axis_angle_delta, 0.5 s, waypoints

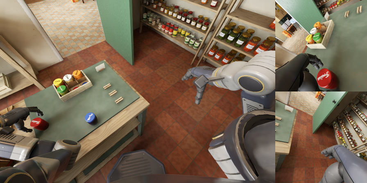R 329 -274 1049, 0 0 -100, 100 0 0, 96, tips 15 -12 123, 21 106 124, 4 106 125, -13 107 122, -28 104 102. L 391 457 866, 0 0 -100, -96 26 0, 67, tips 15 -6 124, 24 -87 125, 6 -87 125, -10 -40 66, -21 -39 60. Base. Camera 103 -13 1429, 55 -10 -83, -18 -98 0

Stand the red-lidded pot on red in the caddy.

right position: 0.0 0.0 0.0; rotation: -0.02 -1.00 0.05 0.1
left position: 0.0 0.0 0.0; gripper: 4.9; thumb: 0.0 -1.0 0.0; index: 0.0 1.0 0.0; middle: 0.0 0.9 0.0; ring: 0.0 0.0 0.0; little: 0.1 -0.1 0.0
base: 0.0 0.0 0.0
